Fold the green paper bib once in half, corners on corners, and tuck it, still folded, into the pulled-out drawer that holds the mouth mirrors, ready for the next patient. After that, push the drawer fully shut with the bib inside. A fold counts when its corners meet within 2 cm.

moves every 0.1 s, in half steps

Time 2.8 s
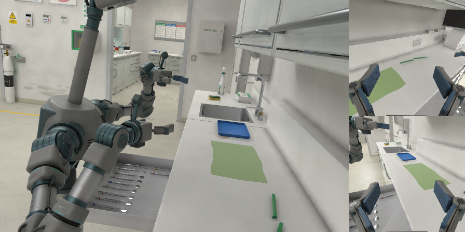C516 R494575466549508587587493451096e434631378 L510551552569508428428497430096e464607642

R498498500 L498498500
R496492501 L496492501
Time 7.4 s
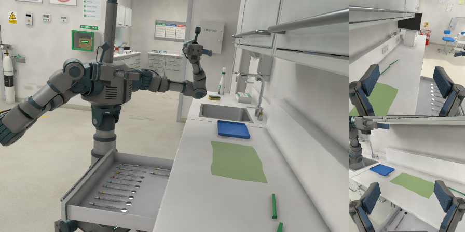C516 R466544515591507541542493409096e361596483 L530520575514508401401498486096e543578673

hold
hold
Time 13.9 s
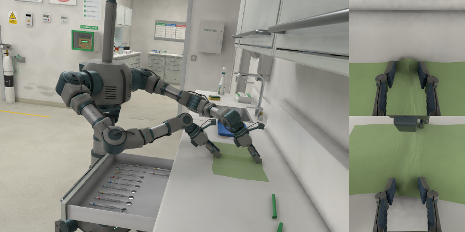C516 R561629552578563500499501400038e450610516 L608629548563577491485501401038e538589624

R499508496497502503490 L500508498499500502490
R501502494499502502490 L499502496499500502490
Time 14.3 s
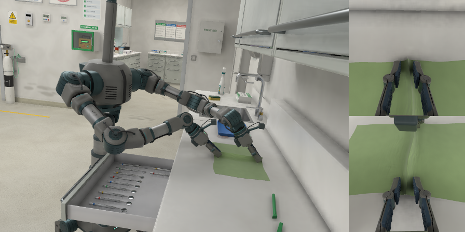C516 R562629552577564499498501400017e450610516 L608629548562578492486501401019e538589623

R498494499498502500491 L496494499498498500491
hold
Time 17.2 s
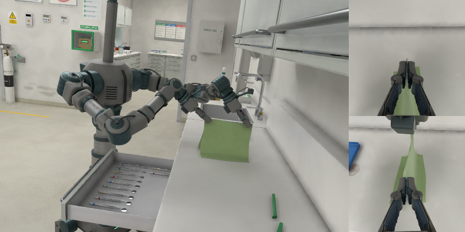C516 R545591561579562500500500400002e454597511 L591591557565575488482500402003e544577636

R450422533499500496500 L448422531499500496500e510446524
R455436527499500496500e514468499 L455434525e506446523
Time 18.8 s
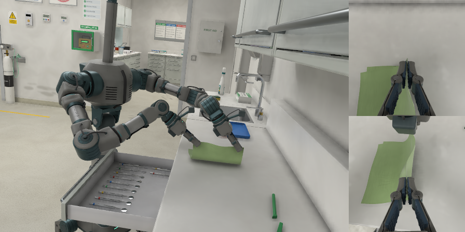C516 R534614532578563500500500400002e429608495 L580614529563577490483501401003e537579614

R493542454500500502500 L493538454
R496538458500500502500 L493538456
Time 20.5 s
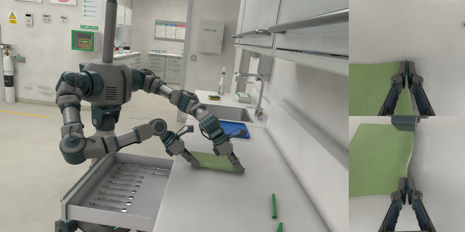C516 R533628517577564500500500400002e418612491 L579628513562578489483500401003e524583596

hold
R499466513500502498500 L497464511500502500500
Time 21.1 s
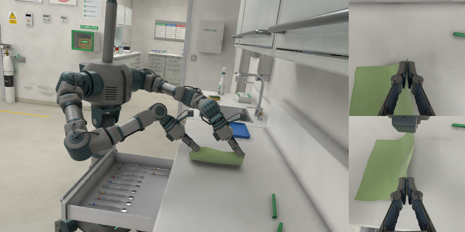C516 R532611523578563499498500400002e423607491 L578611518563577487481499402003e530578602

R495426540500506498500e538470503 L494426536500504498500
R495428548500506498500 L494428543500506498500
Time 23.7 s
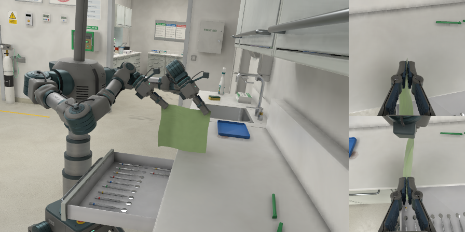C516 R493577547580558489486500401002e423582489 L538578537565573479470500405003e510565622

B466444512
B467445511
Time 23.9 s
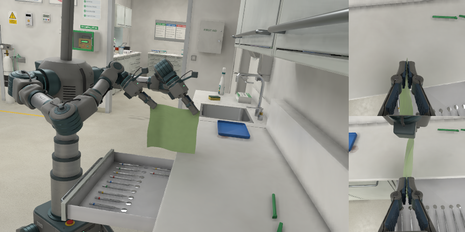C516 R481577543581558490488500401002e412582484 L526578534565573481471500404003e497565619

B470449510
B473454509
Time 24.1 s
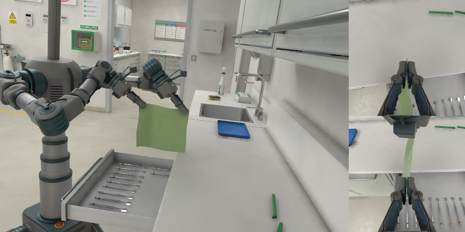C516 R470577540581558492490500401002e402582480 L515577531566573482473500404003e485566616

B478462507
B483471505
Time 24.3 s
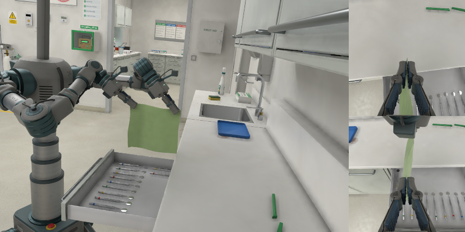C516 R462577536581558493491500400002e395581476 L507577528566573482474500403003e475566613

B488480504
B493490502
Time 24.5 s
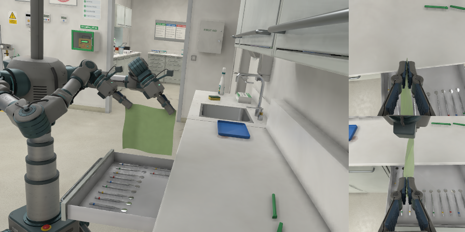C516 R459577534581558493491500400002e391581474 L504577527566573483474501403003e470566612

hold
hold
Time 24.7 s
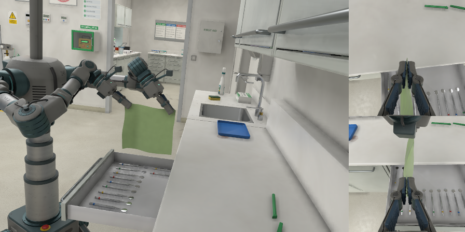C516 R459577535581558493491500400002e390581474 L504577527566573483474500403003e469566612

hold
hold
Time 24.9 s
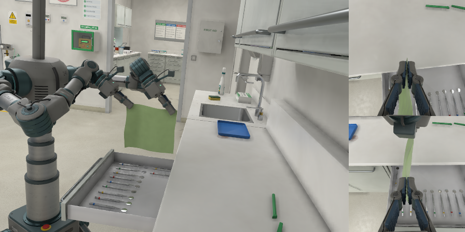C516 R460578536581559493491500400002e390581474 L505578529566573482474500403003e470566612

hold
hold
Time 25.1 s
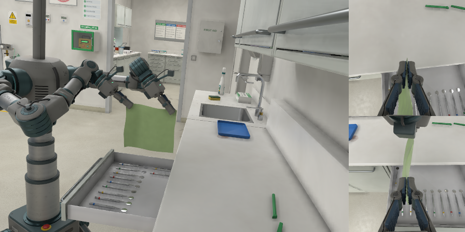C516 R459577536581558493491500400002e390581473 L505578528566573482474500403003e469566611

hold
hold
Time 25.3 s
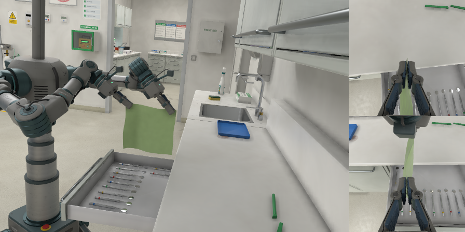C516 R459578535581558493491500400002e390581473 L505578528566573482474500403003e469566611

hold
hold
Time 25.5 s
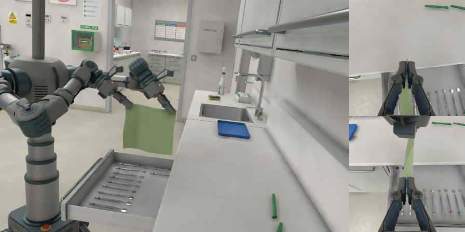C516 R459578535581558493491500400002e390581473 L505578528566573482474500403003e469566611

hold
hold
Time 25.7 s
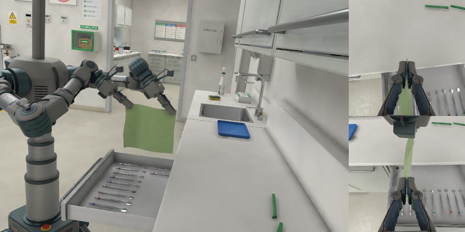C516 R459578536581558493491500400002e390581473 L505578528566573482474500403003e469566611

hold
hold
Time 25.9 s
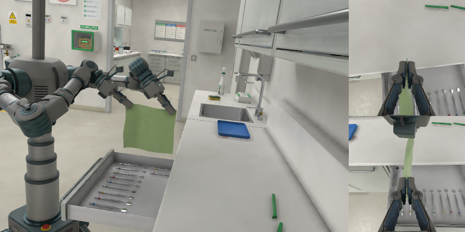C516 R459578536581558493491500400002e390581473 L505578528566573482474500403003e469566611

hold
hold
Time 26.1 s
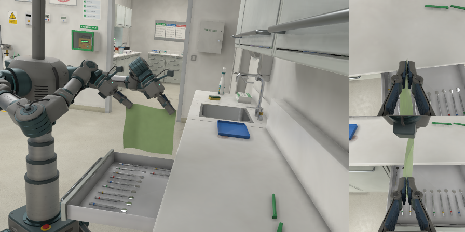C516 R459578536581558493491500400002e390581473 L505578528566573482474500403003e469566611

hold
hold
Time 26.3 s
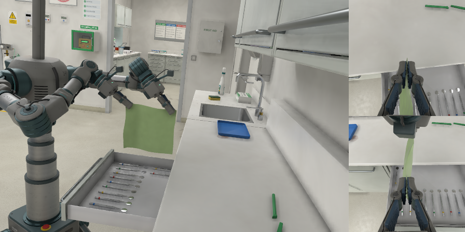C516 R459578536581558493491500400002e390581473 L505578528566573482474500403003e469566611

hold
hold
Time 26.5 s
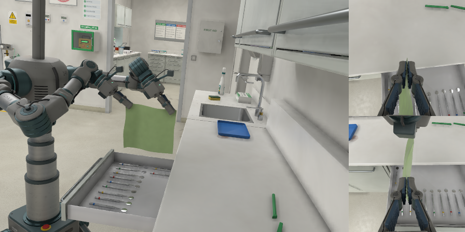C516 R459578536581558493491500400002e390581473 L505578528566573482474500403003e469566611

R480526509501494504500e488498484 L481528517500496502500
R464558519500490508500e480506478 L467560533501490506500
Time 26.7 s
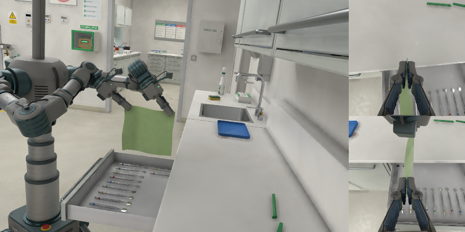C516 R457582537580560495494500400002e389581472 L502582530565574484476500403003e469567612

R467572518501492512500e482528486 L471576532502492508500
R481576515501494514500e487540497 L482578521502496510500
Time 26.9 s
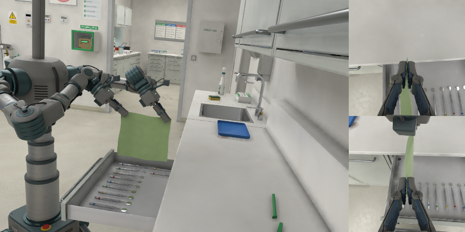C516 R454590539577563497496500400002e387583471 L500590533564576486479500402003e470571615

R492582510502498516500e490542502 L491584515503498512500
R497582505501500514500e488542501 L497582505503498512500
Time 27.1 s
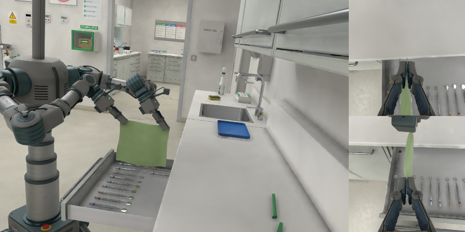C516 R454599540573568497497500400002e386588471 L499600535560579487480500402003e469576617

R496576493501500512500e482538494 L496574491502500510500
R494566477500500510500e471534480 L494564477501500506500
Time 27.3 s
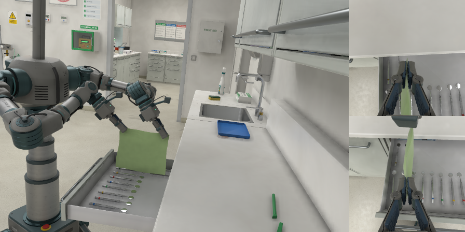C516 R454607539571571497497500400002e385592471 L500608533558581488480500402003e469580617

R493558463e463528474 L493558463501500504500
R493552456501500504500 L493552454501500504500
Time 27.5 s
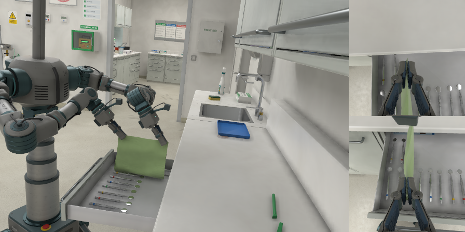C516 R453614534569572498497500400002e381595468 L499615529556582489480500402003e468583614

R492552452501500506500 L491552453
R494552452499500506500 L493548454500500502500
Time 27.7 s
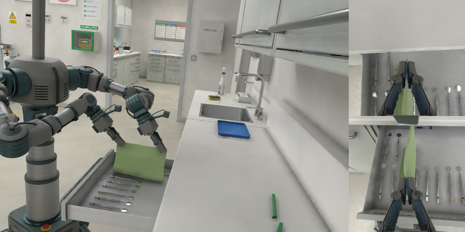C516 R453620529567574498497500400002e376597465 L499621524556582489480500402003e467585609

R494550452499500504500 L493550454501500504500
R494550450 L492548450
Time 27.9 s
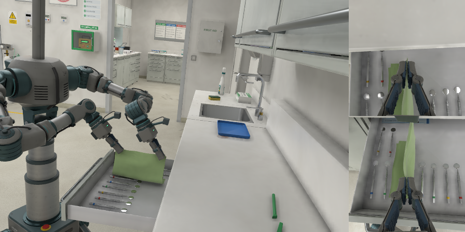C516 R453626524566575498497500400002e372599462 L498626519554583490480501402003e465588604

R492548449500500502500 L493546448499502502500
R492544449501498504500 L493542448499502502500
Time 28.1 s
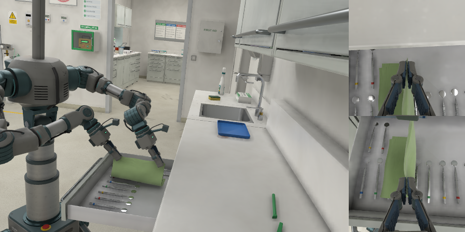C516 R452631518566575498497500400002e367602460 L498632513553584489480500402003e464590599

R494540450501500504500 L492540450501500504500
R492536452 L492536452
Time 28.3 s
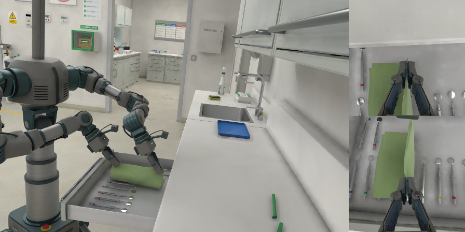C516 R452636513564576498497500400002e363602457 L498637508552585490480501402003e461591593

R493534454499500502500 L493532454
R493532456 L494528458499500502500
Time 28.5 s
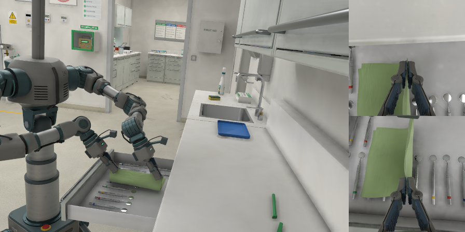C516 R451640508564577498497500400002e359603456 L497640502551585490480501402003e458592588

R494528458500500502500 L494526458
R494526460500500502500 L494524458
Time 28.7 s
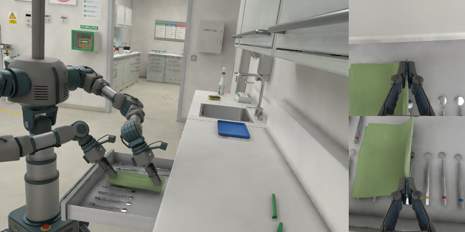C516 R451643503563577498497500400002e355604454 L497644498550586490480500402003e456593583

R494524460500500502500e481492488 L492522461500502500500
R494522460499500502500 L493520463500502502500
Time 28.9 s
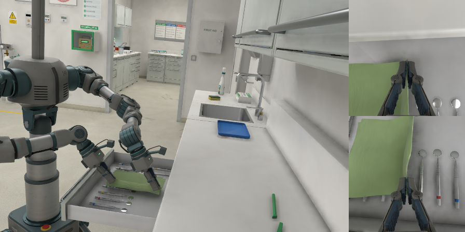C516 R451646499563578498497500400002e353603453 L496647493550586490480501402003e452593578

R497518462 L495518462
R496516466500500502500 L496514466
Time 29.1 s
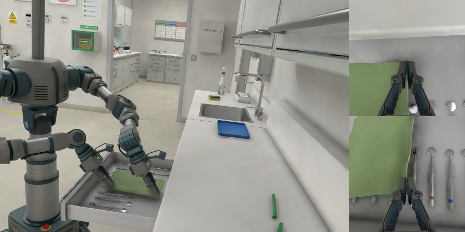C516 R450648494562578498497500400002e350602451 L496649489549587490480501402003e448593572

R497508480 L495504481
R497500495
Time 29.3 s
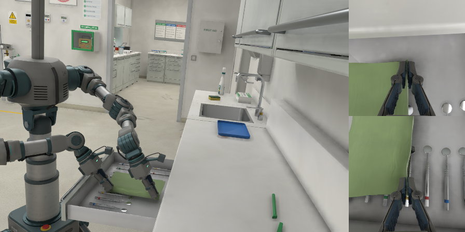C516 R450649492562579499497501400002e349602451 L496650487549586490480501402003e445592568

L501496504498500500500
hold
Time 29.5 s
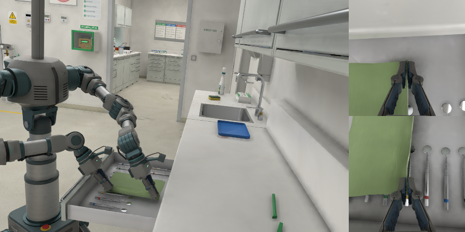C516 R450649492562579498497500400002e349602451 L496650487549587490480500402003e445592568

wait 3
L497496503
R498496500
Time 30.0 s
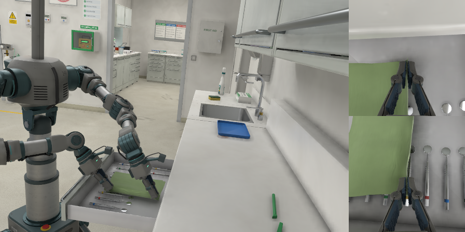C516 R450649492562579498497500400002e349602451 L496650487549587490480500402003e445592568

hold
hold
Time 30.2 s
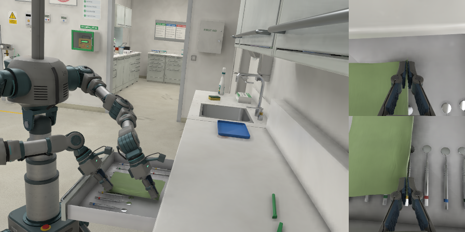C516 R450649492562579498497500400002e349602451 L496650487549587490480500402003e445592568

hold
hold
R498496500500500500511 L499494502500500500511
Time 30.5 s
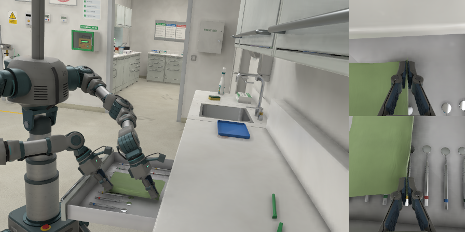C516 R450649492562579498497500400002e349602451 L496650487549587490480500402003e445592568

R498496500500500500522 L498494500500500500521
R499496496 L497494497
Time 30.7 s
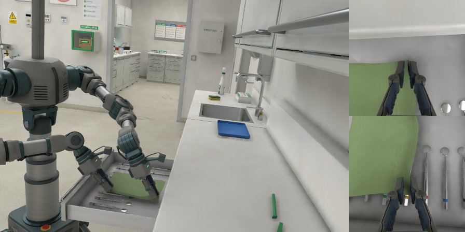C516 R450649492562579499497501400020e348602450 L496650486549587490480500402017e445592568

R499494494498500500510 L497494495500500500514
R498490492 L496490493
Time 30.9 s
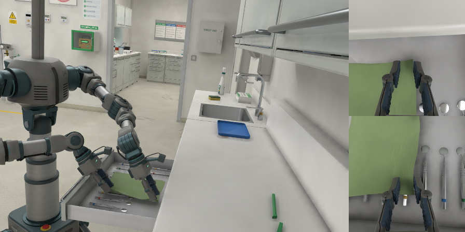C516 R450649491562579498497500400030e348602450 L496650485549587490480500402030e444592566

R498482490500500500504 L496482493500500500504
R499462486 L496462491
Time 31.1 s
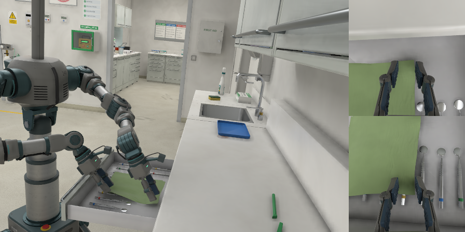C516 R450647490562579498497500400034e347601450 L495648484549587490480500402034e443591565

R496442484 L495440487
R492438492 L496422493500500498500
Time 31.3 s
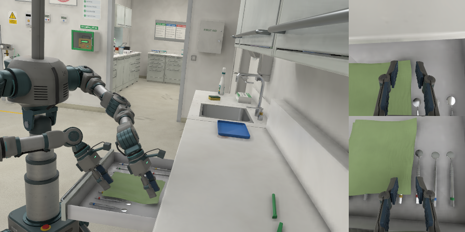C516 R449642488562579498497500400034e347598448 L495642482549587490480500402034e443587563

R488444501 L498412500499500496500
R483452508 L499406506498500492500
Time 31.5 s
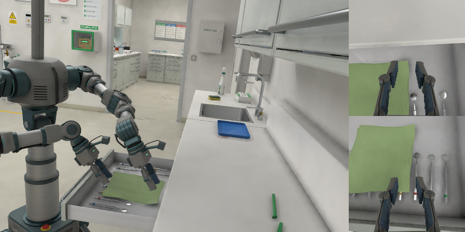C516 R448636487562579498497500400034e346596447 L495634482550586490480500402034e444584564

R476458512 L499402506498500492500
R466470514500498500500 L500414508498500492500
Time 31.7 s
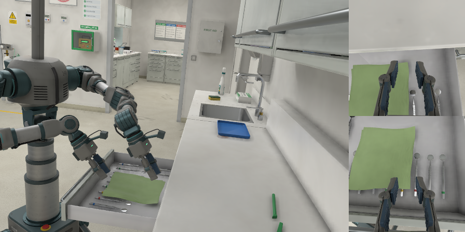C516 R446632488562579498497500400034e345594446 L495623482553584489479500402034e447579566

R454484515500496498492e468488487 L499428515498502492503
R431496521499488496500 L499448539496506493500
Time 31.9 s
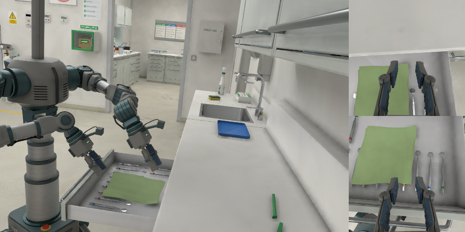C516 R441630490562578499498500400030e342593445 L495616483555583488479500402035e449576567

R410498526501480494488 L501456564496512493506
R400502529502474491500 L502466584496516493500
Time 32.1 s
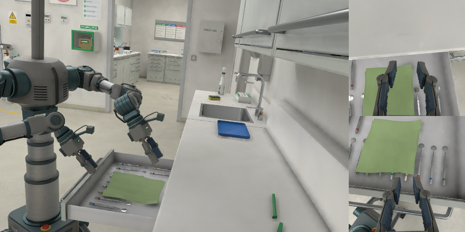C516 R431630492564577504505500400018e332592443 L495611489557581484475499403041e456577576

R400502531502472489492 L501470595497518495504
R414504529500472490500 L500476601499518494500
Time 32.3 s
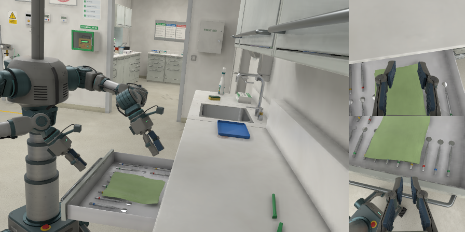C516 R421630495566574511515500401011e320590442 L495607498558579479468499405045e462578588

R432508525500474492497 L503478604499520494504
R460518520502476493500 L503480604497520495500
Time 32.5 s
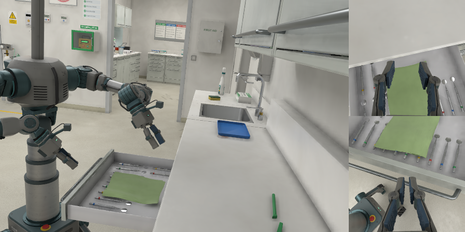C516 R413631497568572517525500403006e311588442 L495605509559577474461499408049e467578601

R483526516502480493500e474494502 L502480602496520493505
R495542514501484496500e497504503 L502482602498520492500
